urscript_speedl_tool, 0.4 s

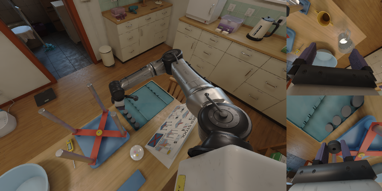R -144 636 370, 0 100 0, 15 0 -99, 36. L -311 498 -301, 0 100 0, -38 0 -92, 94. Base. Camera 807, 0 81 58, 100 0 0

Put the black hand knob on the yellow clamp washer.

speedl(in_tool([-0.151, 0.131, 0.001, 0.00, 0.01, -0.34]), a=5) # right
rq_move(182) # right
speedl(in_tool([0.000, 0.000, 0.000, 0.00, 0.00, 0.00]), a=5) # left
rq_move(0) # left
set_base([0.000, 0.000, 0.000])
